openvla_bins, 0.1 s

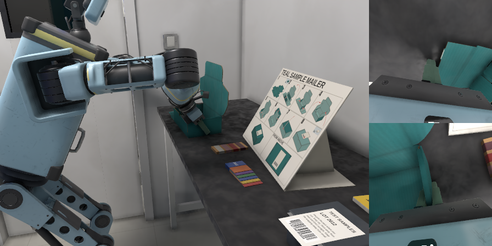R 87 31 1173, 55 72 42, 28 31 -91, 9. L -20 -78 1531, 8 98 18, 28 15 -95, 0. Base. Camera 1235, -5 -95 -30

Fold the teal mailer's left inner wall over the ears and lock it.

128 128 128 128 128 128 0 128 129 127 128 128 128 0 128 128 128
